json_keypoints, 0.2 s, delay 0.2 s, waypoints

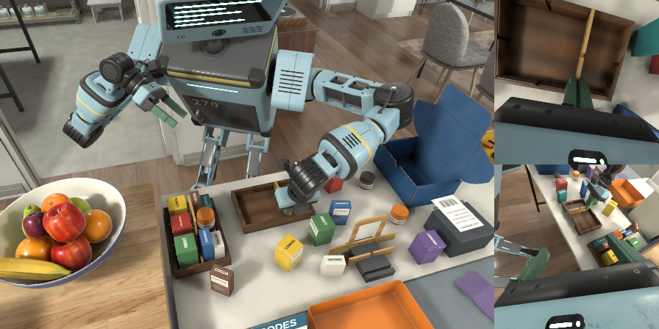R 351 -43 233, 8 81 -58, 91 18 38, 110. L 435 311 39, -28 -18 -94, -51 86 -1, 4. Base. Camera 1069 342 786, -71 -18 -68, -25 97 1
{"right": {"points": [340.9, -140.3, 302.6, 291.8, -54.9, 208.1, 409.8, -31.5, 257.4]}, "left": {"points": [469.1, 332.2, 152.4, 429.1, 321.3, 39.2, 441.3, 300.9, 39.4]}, "base": [0.0, 0.0, 0.000]}

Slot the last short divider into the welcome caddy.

{"right": {"points": [341.1, -140.1, 302.6, 292.0, -54.8, 208.1, 410.0, -31.4, 257.4]}, "left": {"points": [466.9, 330.6, 150.6, 424.9, 326.5, 36.8, 443.9, 295.0, 36.9]}, "base": [0.1, -0.1, 0.000]}
